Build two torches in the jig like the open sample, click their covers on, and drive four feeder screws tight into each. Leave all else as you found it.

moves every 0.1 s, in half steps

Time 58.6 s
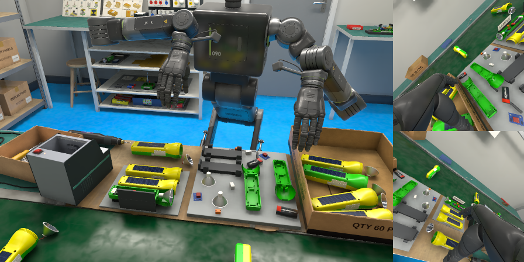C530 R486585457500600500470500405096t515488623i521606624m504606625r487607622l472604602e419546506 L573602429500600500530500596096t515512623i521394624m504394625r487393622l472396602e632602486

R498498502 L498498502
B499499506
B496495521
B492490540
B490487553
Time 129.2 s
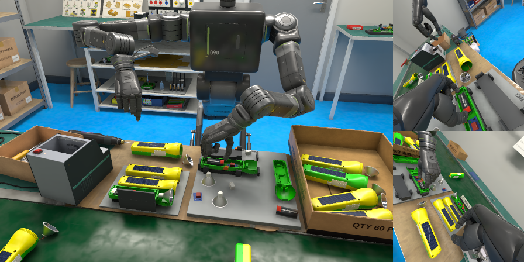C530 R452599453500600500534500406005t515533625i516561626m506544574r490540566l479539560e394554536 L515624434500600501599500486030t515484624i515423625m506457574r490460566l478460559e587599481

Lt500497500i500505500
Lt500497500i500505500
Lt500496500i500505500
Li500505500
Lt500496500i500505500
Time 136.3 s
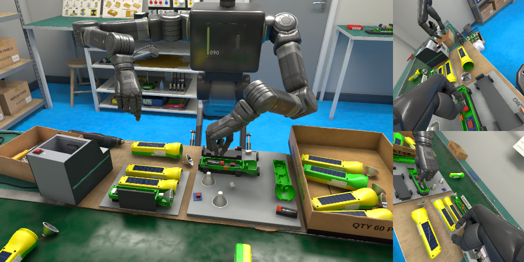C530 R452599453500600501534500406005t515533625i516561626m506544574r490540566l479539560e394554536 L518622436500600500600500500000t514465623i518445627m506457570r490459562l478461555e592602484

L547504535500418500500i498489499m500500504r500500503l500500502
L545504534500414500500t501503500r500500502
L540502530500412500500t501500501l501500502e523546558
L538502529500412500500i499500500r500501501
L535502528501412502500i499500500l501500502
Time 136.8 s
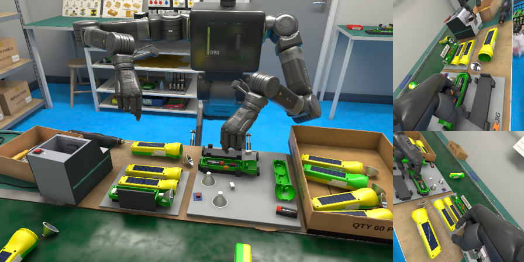C530 R452599453500600500534500406005t515533625i516561626m506544574r490540566l479539560e394554536 L529623444500600499573501568011t515472624i516435626m506456574r490459565l479461558e602614499

L538504529500412500500t500499500
L540504528502412499500
L540504530502412499500
L541504531502416499500
L541506531501422497500
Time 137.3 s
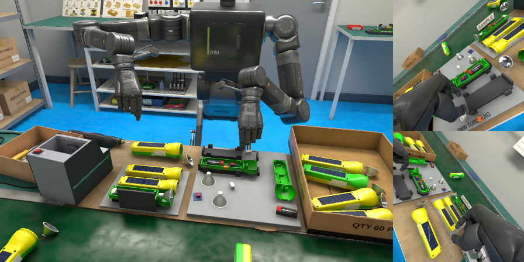C530 R452599453500600501534500406005t515533625i516561626m506544574r490540566l479539560e394554536 L539624451499600499505501600011t515471624i515435626m506456574r490460566l479461559e596622509

L538512529501436497500
L528518522501456497500
L518518514502476499500
L508510507502490499500
Lt500499500
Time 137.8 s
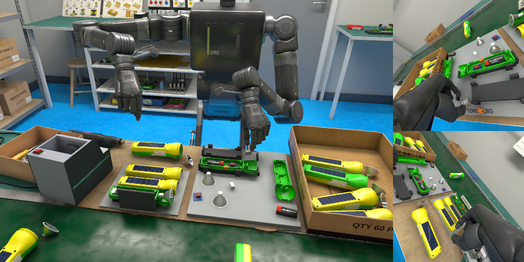C530 R453599453500600500534500406005t515533625i516561626m506544574r490540566l479539560e394554536 L545628456500600499470501595010t515471624i515435626m506456574r490460566l479461559e592625514

hold
hold
hold
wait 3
L502512499
L501524497500502500500
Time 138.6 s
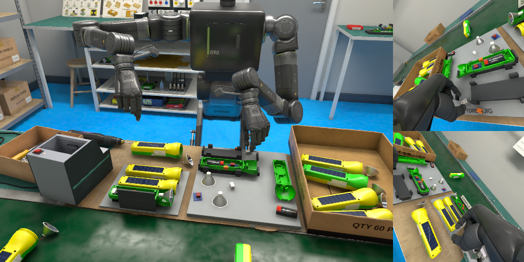C530 R452599453500600500534500406005t515533625i516561626m506544574r490540566l479539560e394554536 L545629456500600500470500596010t515470624i515435626m506456574r490460566l479461559e592625514

L502526499
L500516500
L501508502
hold
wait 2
Lt500496500i500504500
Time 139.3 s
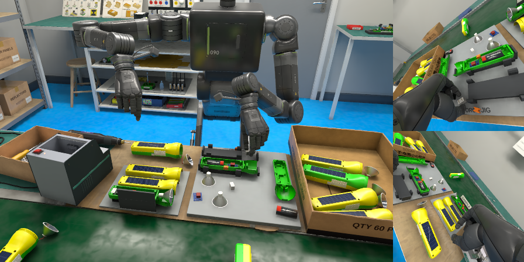C530 R452599453500600500534500406005t515533625i516561626m506544574r490540566l479539560e394554536 L544633456501600500471500596010t515470624i515435626m506456574r490460566l479461559e593626516

hold
Lt500496500i500505500
Lt500496500i501505500
Lt500496500i501505500
Lt500496500i501505500
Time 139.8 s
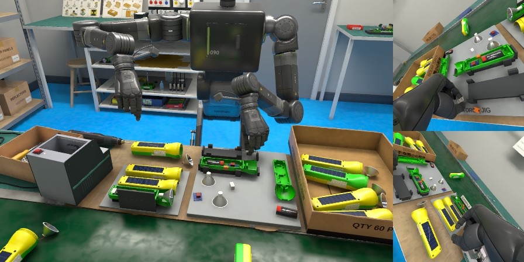C530 R452599453500600500534500406005t515533625i516561626m506544574r490540566l479539560e394554536 L544633456501600500471500596001t515465624i516441626m506456574r490460566l479461559e593626516

Lt500499499i500502499
Lt501495498i501506498m500500499r500500499l500500499
Lt501492497i501509496m500500497r500500497l500500497
Li501508497
Li501509497m500500497r500500497l501500497
